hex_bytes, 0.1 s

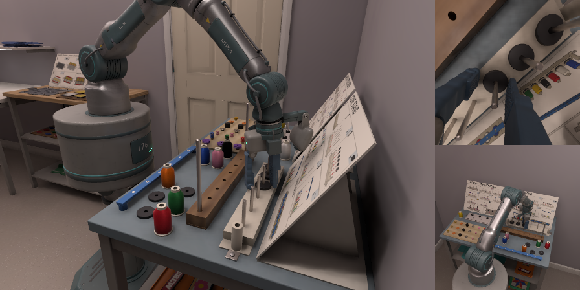R 146 357 638, 12 99 2, 98 -12 13, 50. Base. Camera 395, 0 37 93, 100 -1 0

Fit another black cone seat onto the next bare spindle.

80281D78F800800800726800800800
